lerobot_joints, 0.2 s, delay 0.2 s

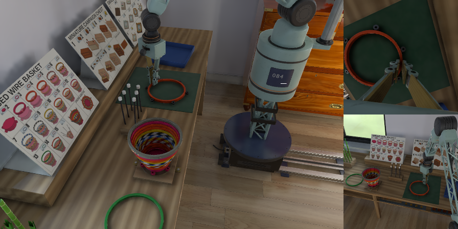R joints 66 47 107 -1 25 -37, 329 -688 35, 0 0 -100, -49 -87 0, 9. Torso joints 162. Base. Camera 1506 -341 859, -74 -15 -66, -20 98 0
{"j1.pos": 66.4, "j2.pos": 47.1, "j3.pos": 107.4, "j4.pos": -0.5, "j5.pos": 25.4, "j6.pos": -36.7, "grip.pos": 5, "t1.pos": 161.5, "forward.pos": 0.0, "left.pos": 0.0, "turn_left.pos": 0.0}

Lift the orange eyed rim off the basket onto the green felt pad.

{"j1.pos": 66.5, "j2.pos": 47.4, "j3.pos": 107.4, "j4.pos": -0.2, "j5.pos": 25.1, "j6.pos": -37.0, "grip.pos": 0, "t1.pos": 161.5, "forward.pos": 0.0, "left.pos": 0.0, "turn_left.pos": 0.0}
